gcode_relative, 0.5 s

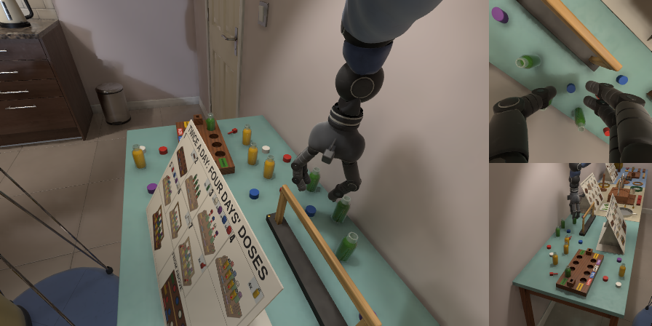R 759 -476 145, 0 1 -100, -32 95 1, 51, tips 0 -37 176, 15 36 178, -15 36 178. Camera 337 -680 543, 51 59 -62, 79 -62 6

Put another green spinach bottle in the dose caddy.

G91 G1 X-5.6 Y-97.9 Z-12.3 A0.0 B0.3 C3.8 S50.6
